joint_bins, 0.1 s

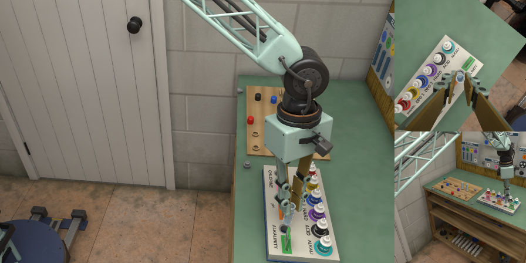R joints 2 61 67 -10 47 63, 1047 -87 131, 8 -13 -99, -86 -51 0, 21. Torso joints 221. Camera 887 -667 821, -9 76 -64, 99 11 0

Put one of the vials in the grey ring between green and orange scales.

128 129 128 128 127 128 26 128
